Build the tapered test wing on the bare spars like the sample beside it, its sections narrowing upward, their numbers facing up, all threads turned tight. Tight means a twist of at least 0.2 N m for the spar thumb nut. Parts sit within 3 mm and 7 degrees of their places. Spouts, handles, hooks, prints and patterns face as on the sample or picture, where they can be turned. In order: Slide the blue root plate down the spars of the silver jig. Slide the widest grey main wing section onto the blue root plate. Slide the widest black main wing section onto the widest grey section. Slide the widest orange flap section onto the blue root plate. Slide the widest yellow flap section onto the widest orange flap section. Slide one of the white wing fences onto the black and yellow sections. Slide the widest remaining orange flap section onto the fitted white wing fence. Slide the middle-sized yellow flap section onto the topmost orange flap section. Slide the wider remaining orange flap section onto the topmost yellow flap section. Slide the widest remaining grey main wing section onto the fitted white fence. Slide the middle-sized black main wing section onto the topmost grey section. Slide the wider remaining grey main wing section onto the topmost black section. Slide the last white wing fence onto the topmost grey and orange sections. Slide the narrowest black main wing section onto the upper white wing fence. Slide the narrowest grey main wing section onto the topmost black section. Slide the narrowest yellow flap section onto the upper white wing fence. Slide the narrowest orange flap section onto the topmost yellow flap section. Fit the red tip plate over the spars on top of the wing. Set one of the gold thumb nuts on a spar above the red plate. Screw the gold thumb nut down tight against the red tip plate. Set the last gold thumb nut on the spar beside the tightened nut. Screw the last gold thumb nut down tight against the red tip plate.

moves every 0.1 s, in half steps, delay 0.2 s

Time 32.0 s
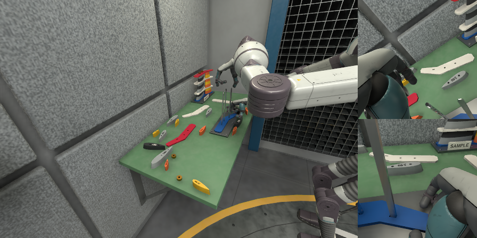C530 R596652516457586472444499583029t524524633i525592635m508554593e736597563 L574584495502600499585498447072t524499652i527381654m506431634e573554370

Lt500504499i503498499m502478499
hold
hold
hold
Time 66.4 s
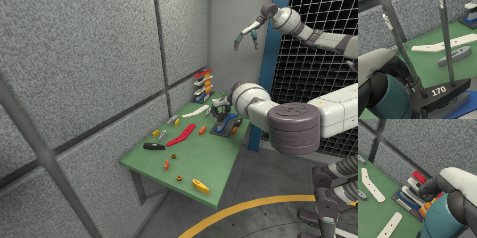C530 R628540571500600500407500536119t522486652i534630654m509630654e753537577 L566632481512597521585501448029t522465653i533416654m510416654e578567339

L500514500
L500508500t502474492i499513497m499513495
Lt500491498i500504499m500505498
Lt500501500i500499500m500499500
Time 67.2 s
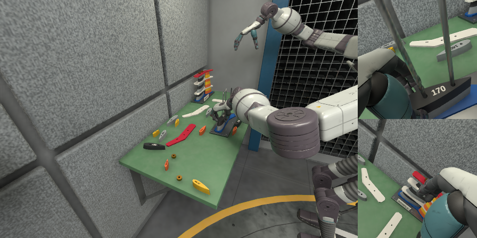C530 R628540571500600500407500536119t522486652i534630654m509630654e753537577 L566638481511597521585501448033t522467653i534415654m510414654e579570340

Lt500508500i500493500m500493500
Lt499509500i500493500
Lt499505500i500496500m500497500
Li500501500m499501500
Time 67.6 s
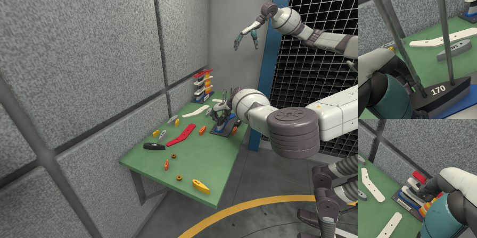C530 R628540571500600500407500536119t522486652i534630654m509630654e753537577 L566638481511597521585501448038t522470653i533411654m510411654e579570340

hold
hold
R488506493t500503501i500493501m500496500 L497488495
R471514483t500507501i500490501m500493500 L492472486
R444526469500502502500t500510501i500488500m500490500 L482450470
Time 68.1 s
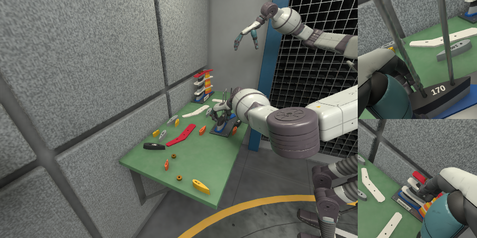C530 R628540571500600500407500536119t522486652i534630654m509630654e753537577 L566638481511597521585501448045t521475653i533409654m509409654e579570340

R422536454499504504500t500511501i500490500m500489500 L471438452e505456453
R405542444500504506500t500510500i500490500m500489500 L458442432e512452433
R400544441500504506500t500511500i500490500m500489500 L449454414e521460420
R397548438500506506500t500511500i500489500m500489500 L445464407e528468414
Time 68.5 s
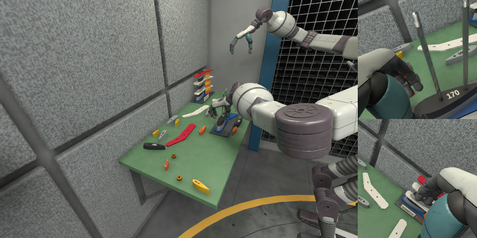C530 R615546564498600499407498538098t522497653i534615654m509618654e744539577 L562627473511597521585502448045t521475653i533409654m509410654e579564333

R399548437500506508500t500511500i500489500m500489500 L445466405e531472420
R403546434502504508500t500511500i500489500m500489500 L443464405e535470419
R405546429500504508500t500510500i500489500m500489500 L445466405e536472425
R410546422500506508500t500510500i500488500m500488500 L445466407e536474433
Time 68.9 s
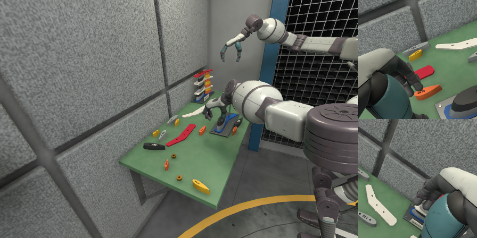C530 R592556551493600499409495541072t522511653i534602655m509604654e725542575 L550619453511597521585502448045t521475653i533409654m509410654e585556315

R415548417500506508500t500509500i500489500m500488500 L446470409e535476442
R419542411500506508500t500509500i500495500m500494500 L454474425
R426544405500506508500t500509500i500497500m500496500e416520464 L470482446
R433540400502506508500t500501500i500498500e420518461 L482488470
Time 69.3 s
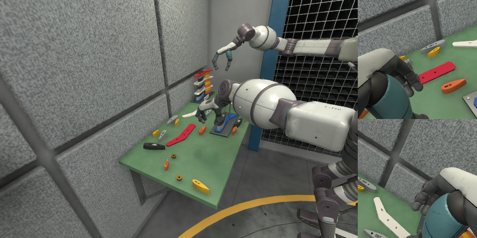C530 R573566534488599499411490545046t522522653i534588655m509590654e705547570 L538612433511597521585502448045t521475653i533409654m509410654e593551300

R439540398502506508500t501512498i499491499m500492498e421520456 L490494486
R443540393500504508500t500501500i500499500m500498500e422524452
R449540389500504508500t500504500i500499500m500498500e425524449
R453546390500504508500t499498501i501504501m500502501e426526447
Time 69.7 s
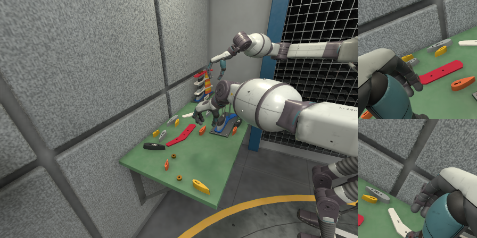C530 R558575512483599500414485549032t522531653i533582654m509585654e687551561 L534610427511597521585501448045t521475653i533409654m509410654e596549295

R456554394500506506500e430530444
R459568403501504506500i500502500e438540442
R460578415501504506500e448544443
R468598432e462554450
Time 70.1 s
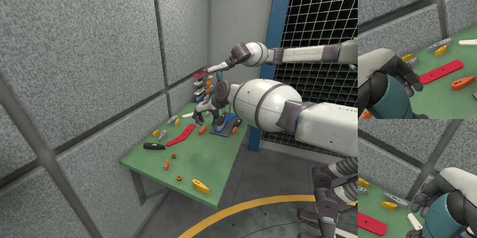C530 R548586489479598500416482552034t522531653i534585655m509585654e671557549 L534610427511597521585501448045t521475653i533409654m509410654e596549295

R475612451e477560460
R481622476500500502500e493562473 L500500500
R488624493e506562482
R494614501e511558487
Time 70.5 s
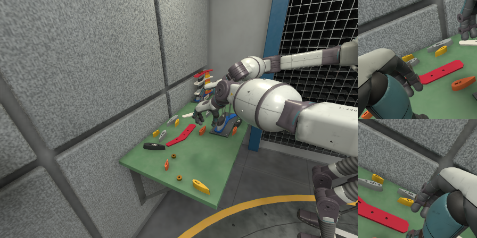C530 R541608475477597501417480553035t521530654i533586655m509586654e662568538 L534610427511597521585501448045t521475653i533409654m509410654e596549295

R497600503e510550489
R497578503e508538492
R497556503e506528492
R499532502e505516497
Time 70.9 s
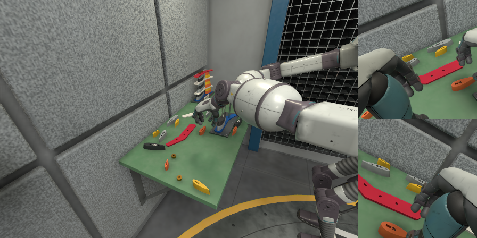C530 R539631475477597501418480553035t521530654i533586655m509586654e663580534 L534610427511597521585501448045t521475653i533409654m509410654e596549295

R500516500
R500504500
hold
hold
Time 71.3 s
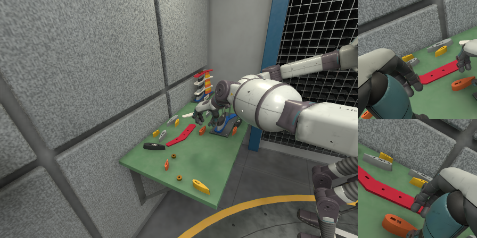C530 R539637475476597501418479553035t521530654i533586655m509586654e664584533 L534610427511597521585501448045t521475653i533409654m509410654e596549295

R491504498
R482510494
R472520489
R468528488
R480538493
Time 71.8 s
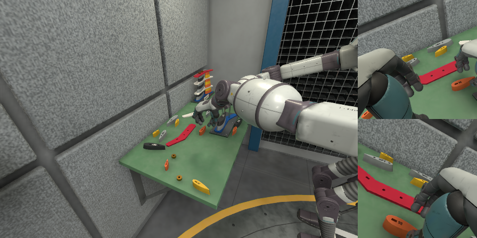C530 R537638475476597501418479553035t521530654i533586655m509586654e663585531 L534610427511597521585501448045t521475653i533409654m509410654e596549295

R493544498e499518488
R500540500e503514495
R500528502t500503500i500499500m500499500e503510497
R502516500t500506500i500495500m500495500
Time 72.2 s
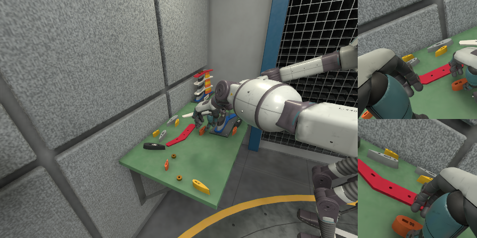C530 R532646473477597501417480553035t521530654i533586655m509586654e660588526 L534610427511597521585501448045t521475653i533409654m509410654e596549295

R500508500
Rt500505500i500495500m500495500
Rt500505500i500495500m500495500
Rt500505500i500495500m500495500
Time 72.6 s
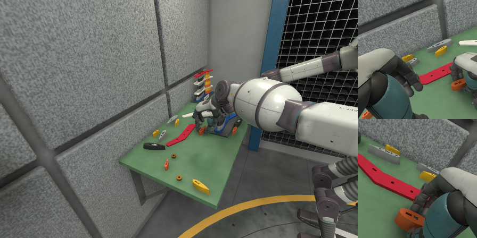C530 R533650473476597501418479553027t521535654i533582655m509582654e660589526 L534610427511597521585501448045t521475653i533409654m509410654e596549295

Rt499500500i500499500m500495500
R500504500i500501500m500495500
Rt501514496i499493498m500495498
Rt503528491i498485496m500490495
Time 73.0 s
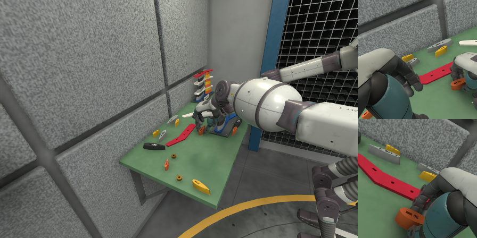C530 R532650473476597501418479553020t522538654i534579655m509577655e660589526 L534610427511597521585501448045t521475653i533409654m509410654e596549295

Rt504539484i497481493m499485491
Rm499484492
Ri497481493
hold
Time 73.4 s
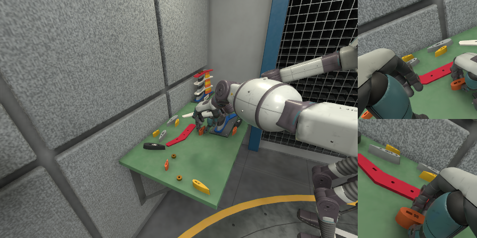C530 R533650473476597501418479553016t521540653i533578655m509576654e661590526 L534610427511597521585501448045t521475653i533409654m509410654e596549295

hold
R502488500
R504468499
R510434499500502502500e500472516
R517408502500506500500e497458521
